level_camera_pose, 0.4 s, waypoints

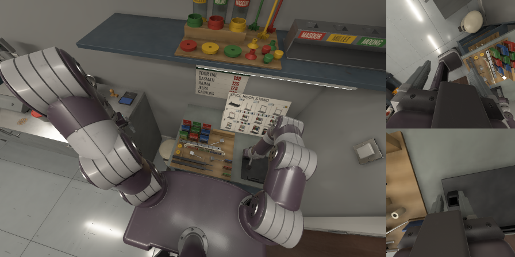R 371 931 360, 7 96 25, 97 -1 -25, 38. L -336 586 333, -1 100 1, 81 0 59, 94. Base. Camera 978, 0 85 53, 100 0 0
R593733340507596525597499475038 L416646333499600501581500559094 B500500500

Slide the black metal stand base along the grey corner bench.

R589733340506597525596500474036
